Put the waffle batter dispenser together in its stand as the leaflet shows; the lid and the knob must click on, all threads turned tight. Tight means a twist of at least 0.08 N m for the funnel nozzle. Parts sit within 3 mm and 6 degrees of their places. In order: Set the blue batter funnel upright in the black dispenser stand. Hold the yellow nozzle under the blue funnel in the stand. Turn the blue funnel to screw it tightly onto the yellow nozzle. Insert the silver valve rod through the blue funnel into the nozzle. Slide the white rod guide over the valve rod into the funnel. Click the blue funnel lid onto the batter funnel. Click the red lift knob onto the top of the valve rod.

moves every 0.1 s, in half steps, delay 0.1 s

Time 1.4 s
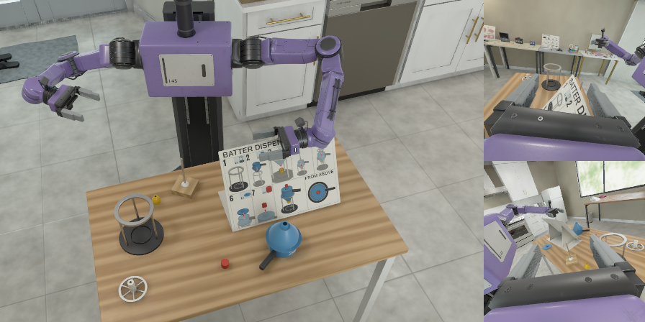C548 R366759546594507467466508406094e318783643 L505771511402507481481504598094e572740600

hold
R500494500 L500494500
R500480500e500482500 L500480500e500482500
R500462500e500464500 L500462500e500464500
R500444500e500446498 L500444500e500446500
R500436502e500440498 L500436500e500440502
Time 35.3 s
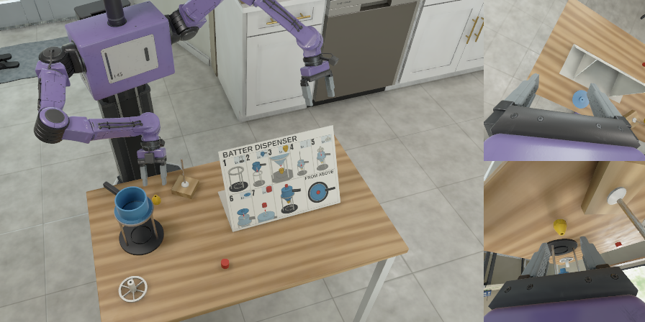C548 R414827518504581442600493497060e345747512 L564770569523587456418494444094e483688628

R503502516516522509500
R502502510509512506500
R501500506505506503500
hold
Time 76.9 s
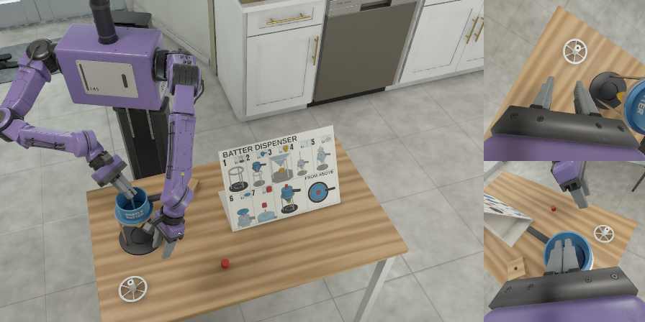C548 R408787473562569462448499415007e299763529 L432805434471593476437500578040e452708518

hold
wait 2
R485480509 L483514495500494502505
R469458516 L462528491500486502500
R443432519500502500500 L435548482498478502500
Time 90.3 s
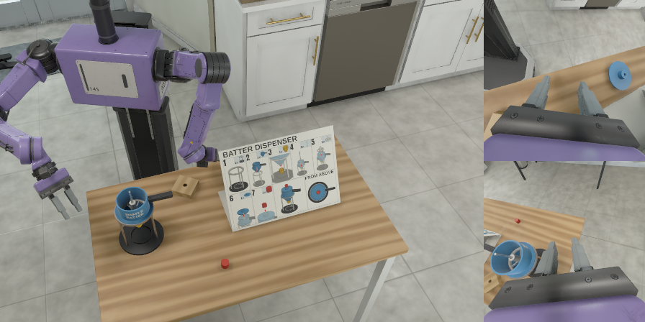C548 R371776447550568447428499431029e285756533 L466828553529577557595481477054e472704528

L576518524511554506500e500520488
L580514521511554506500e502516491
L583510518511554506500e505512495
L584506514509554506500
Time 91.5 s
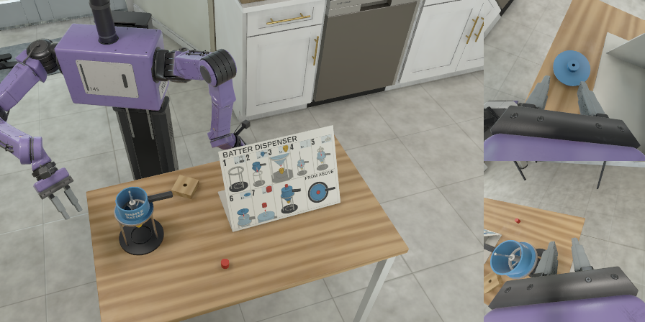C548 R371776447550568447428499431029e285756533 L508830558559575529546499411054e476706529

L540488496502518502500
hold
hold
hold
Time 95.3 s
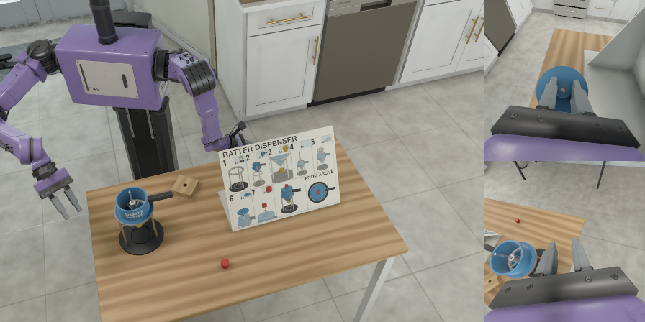C548 R371776447550568447428499431029e285756533 L508819554579553532531510406029e459708519

L374440441539522482500
L374438437537524489500
L375438435534526495500
L377438432531530502500e435452533
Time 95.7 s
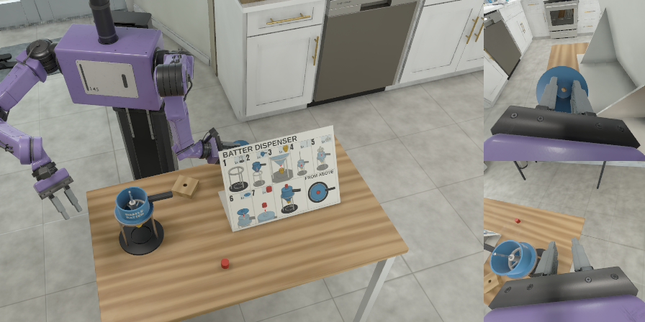C548 R371776447550568447428499431029e285756533 L489810545588537531522527406029e441707517

L376438428528532507500e451444540
L378438426523536512500e471438549
L379438424520538519500
L383440423515542524500
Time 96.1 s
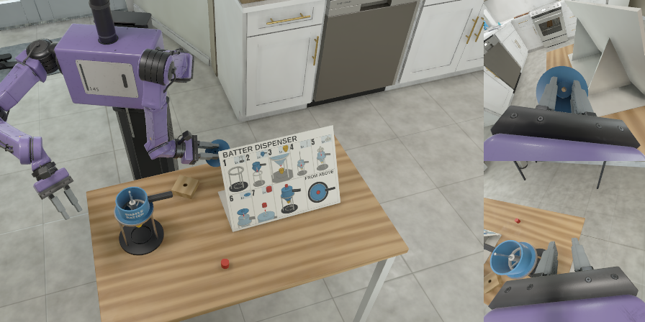C548 R371776447550568447428499431029e285756533 L470801534591535522505542409029e431698523

L387444424511542526500
L396446427507544527500
L400450428504544530500e537454546
L407452431500544531500e550462539
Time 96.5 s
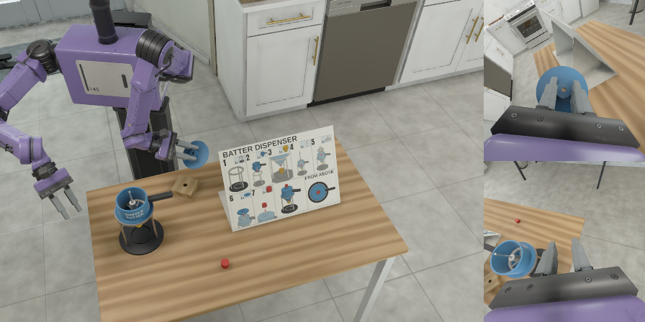C548 R371776447550568447428499431029e285756533 L452792523589546505480548415029e432689532

L411454432498544531500
L418456435494542532500
L421458438492542532500
L425460441490542533500
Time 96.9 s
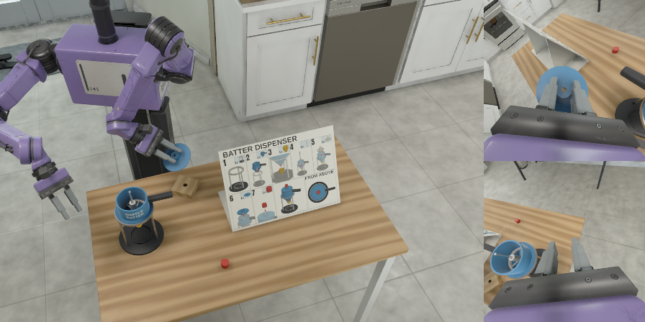C548 R371776447550568447428499431029e285756533 L437785513579559485453543423029e439684537

L428462443490542533500
L430462444488542533500
L432462444486542531500e575510510
L434462446484542532500
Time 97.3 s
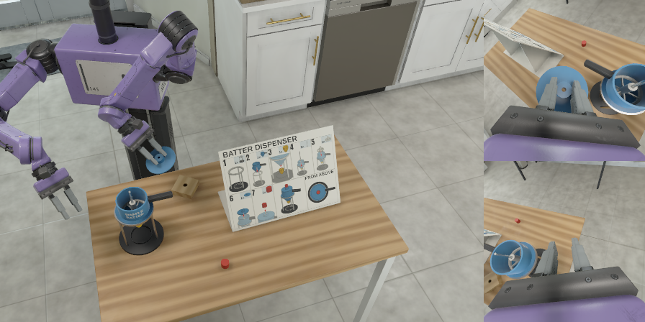C548 R371776447550568447428499431029e285756533 L426779504562571466431529434029e449682541

L437464449483542530500
L444466454483538528500
L451470459485534525500
L461476467488526521500
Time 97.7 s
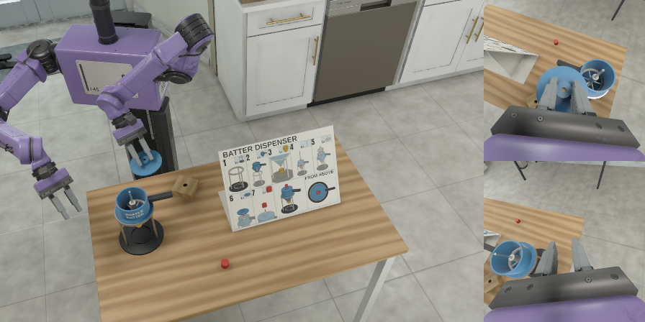C548 R371776447550568447428499431029e285756533 L416774497541576449415512450029e460684541

L471482475491520516500
hold
L491494494
hold
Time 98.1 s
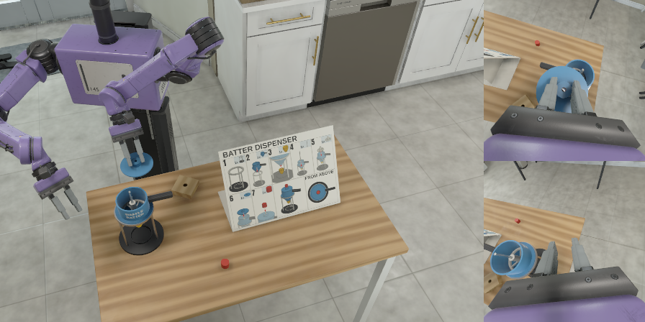C548 R371776447550568447428499431029e285756533 L410770492527576441408501460029e467687542

hold
hold
hold
L497504476
L493508453e492518471
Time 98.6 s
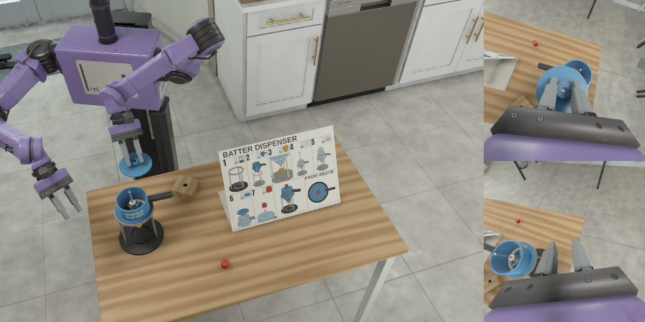C548 R371776447550568447428499431029e285756533 L410770492526576440408500461029e467687542

L487514425498502500500
L485516411
L485516411
L487516423
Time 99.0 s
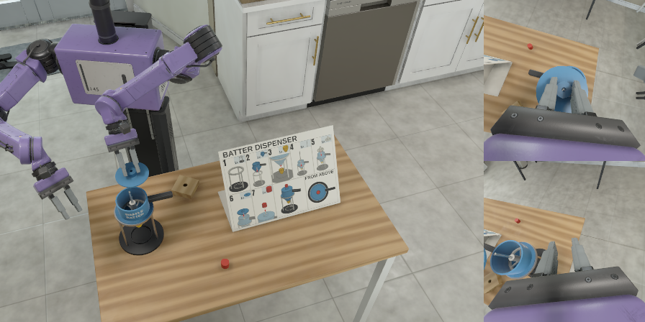C548 R371776447550568447428499431029e285756533 L408772481525576440408500461029e465690537

L491520445
L493524467e491520473
L497528484
L499532496
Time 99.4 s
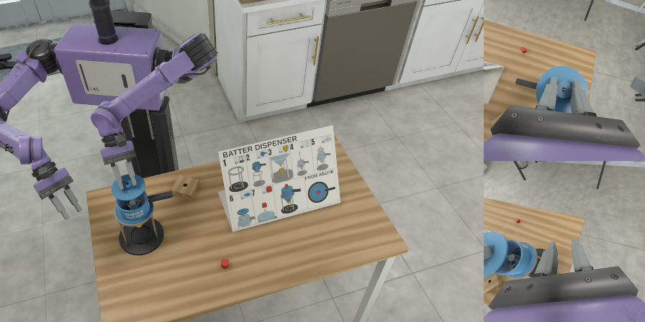C548 R371776447550568447428499431029e285756533 L406776472525575439408500462029e462694531

L500538500
L500546502
L500548502
L500546502
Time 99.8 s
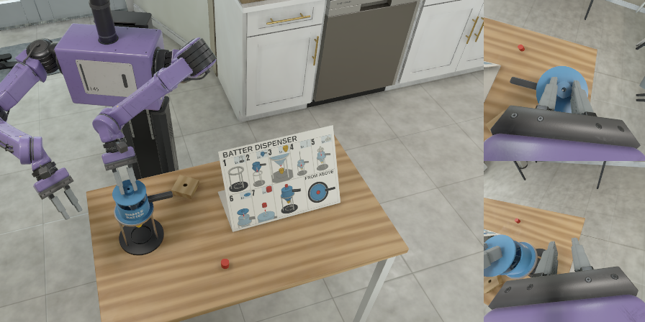C548 R371776447550568447428499431029e285756533 L406782472525575439408500462029e461696529

L500540502
L500532502e495516485
hold
L500510500
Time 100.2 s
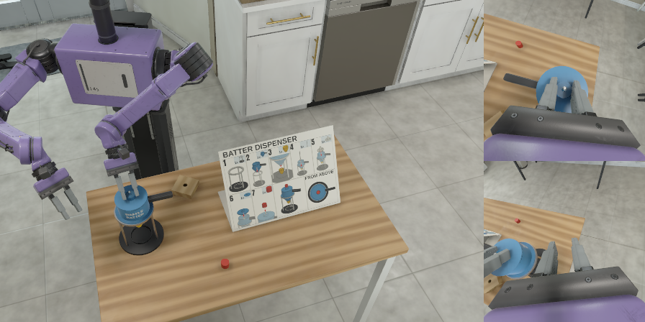C548 R371776447550568447428499431029e285756533 L406788472525575439408500462029e459698526

hold
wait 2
L502512498
L501518496
L503522493
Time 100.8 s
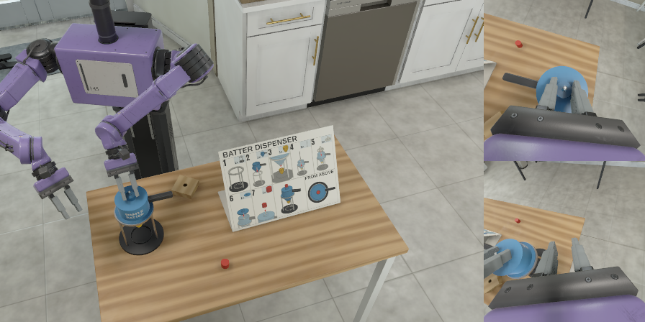C548 R371776447550568447428499431029e285756533 L406788472525575439408500462029e459699525

L504526491
L502526491
L503524493
L501514496
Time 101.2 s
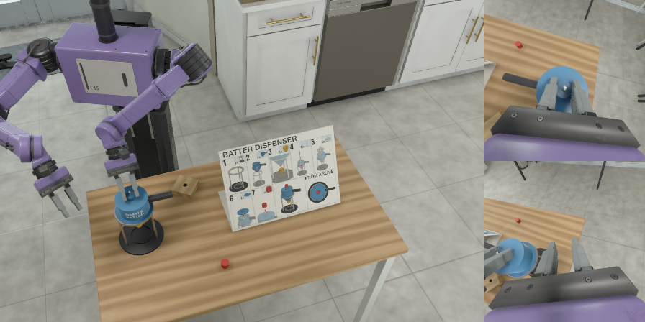C548 R371775448550568447428499431029e285756533 L406788472525574438408500462029e458699525

L500502500
L500490500
L500482500
L498480502
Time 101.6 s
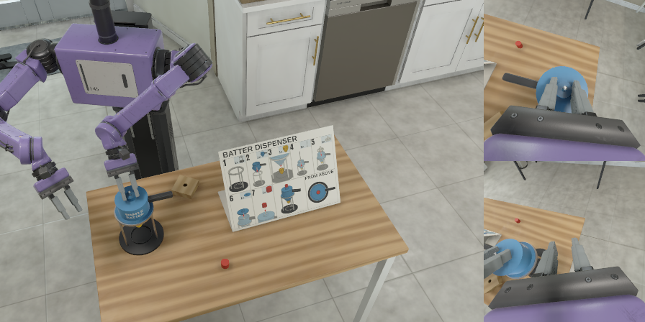C548 R371776447550568447428499431029e285756533 L406788472525575439408500462029e458699525

hold
L499496504
L498508502
L500514500e498510492
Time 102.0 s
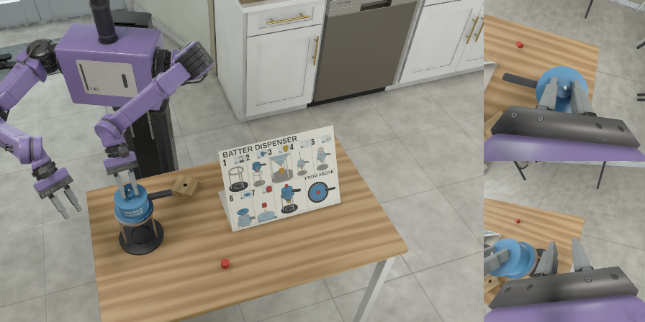C548 R371776447550568447428499431029e285756533 L406786472525575439408500462029e459697526

L500514500
L500510502
hold
hold
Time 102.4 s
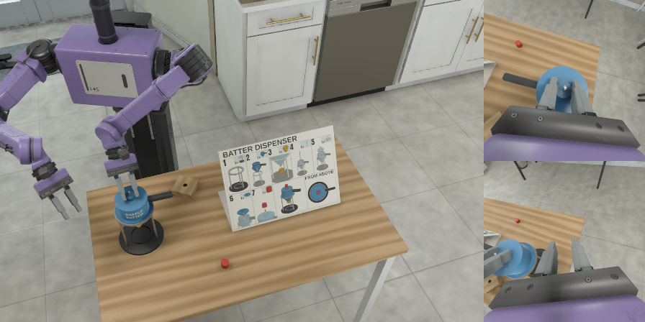C548 R371776447550568447428499431029e285756533 L406788472525575439408500462029e459699525

hold
hold
L500502502
L500500502502500502521
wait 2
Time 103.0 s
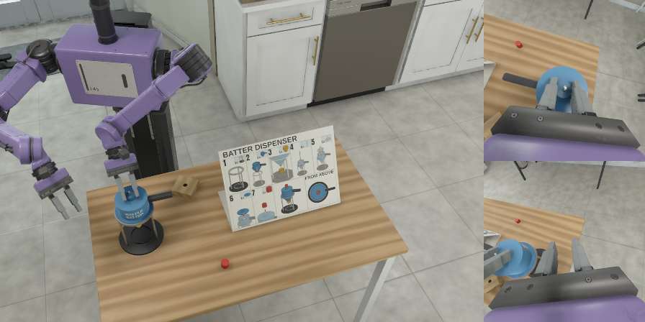C548 R371776447550568447428499431029e285756533 L406788472525575438408500462030e458699525

hold
hold
hold
L494480513
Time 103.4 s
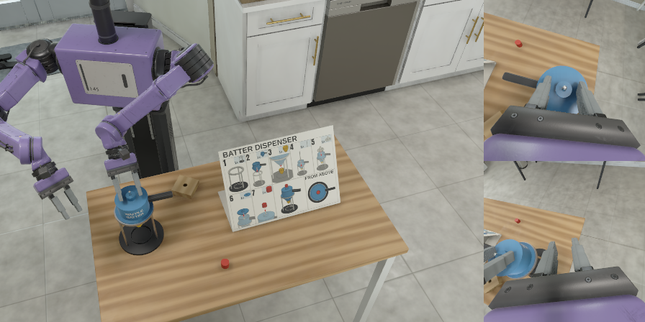C548 R371776447550568447428499431029e285756533 L406788472525575439408500462050e459699525

L491456526
L493426536498496500500e510460539
L507412535498492500505e524458548
L547430509496484503500e548476546
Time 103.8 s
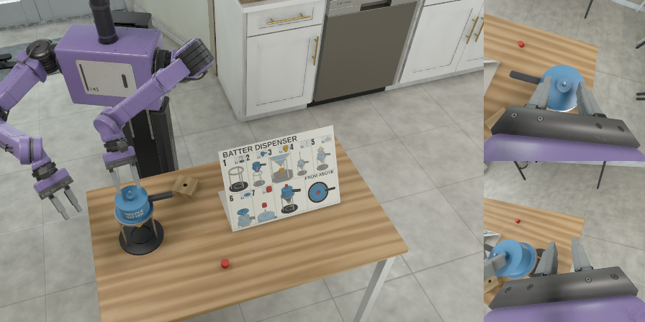C548 R371776447550568447428499431029e285756533 L405782476525575439408499461050e459696528

L589460476495480505500e570500537
L623498453493478505500e587524528
L638522446493478503500e592540523
L641540450494482501500e589552519
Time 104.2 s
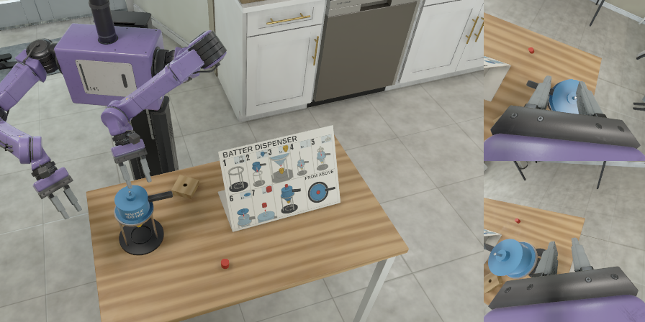C548 R371776447550568447428499431029e285756533 L418775473529574440412496453053e469694534

L640552456494484499500e585558520
L635564461496488499500e581564519
L632576464495490497500e573566518
L626588467e562568514
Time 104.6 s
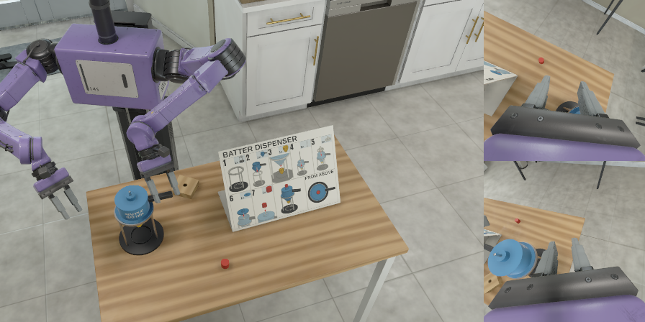C548 R371776447550568447428499431029e285756533 L439783466533573440416494446055e482702537

L618598469497496496500e553568510
L610606470499498494500e544568504
L601614474499500494500
L593622474498502492500
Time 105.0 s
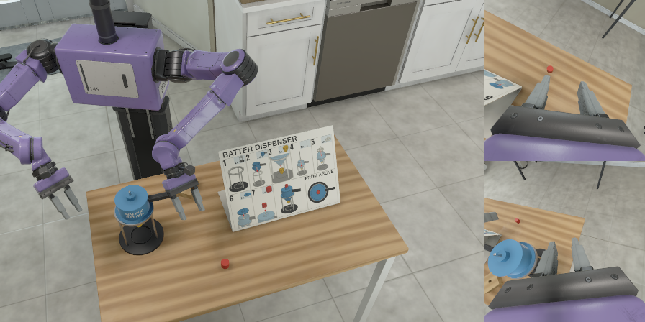C548 R371776447550568447428499431029e285756533 L457798461536572440418495444055e491713539

L583628476498504492500
L569628476498506492500e493556465
L555622479500508492500e489556463
L539604482
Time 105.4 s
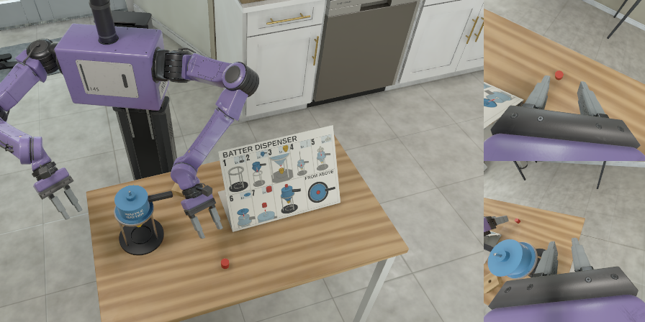C548 R371776447550568447428499431029e285756533 L470817457538570440417498445055e493722536

L528582486501506496500
L515552491
hold
hold
